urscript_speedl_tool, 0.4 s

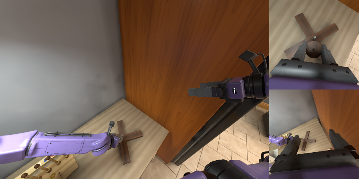R 259 228 285, -53 57 63, 82 15 56, 94. L -114 628 266, 22 84 49, 91 0 -41, 47. Base. Camera 1565, 0 63 78, 100 0 0

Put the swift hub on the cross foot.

speedl(in_tool([0.000, 0.000, 0.000, 0.00, 0.00, 0.00]), a=5) # right
rq_move(0) # right
speedl(in_tool([0.032, -0.002, 0.029, -0.01, 0.00, 0.02]), a=5) # left
rq_move(153) # left
set_base([0.000, 0.000, 0.000])
